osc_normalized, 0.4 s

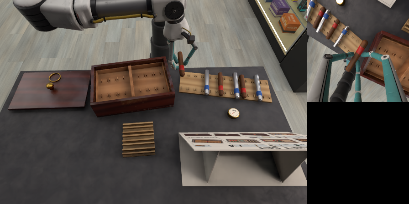R 388 -183 996, 9 15 -98, -52 -84 -17, 24, tips 0 -20 200, 15 9 199, -15 9 199. Base. Camera 775 -543 1541, -45 27 -85, 54 84 -2

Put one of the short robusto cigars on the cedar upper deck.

[-0.110, -0.404, -0.050, 0.146, -0.079, 0.149, 0.90, 0.000, 0.000, 0.000, 0.000, 0.000, 0.000, 0.005, 0.009, -0.001, 0.000, 0.000, 0.000]
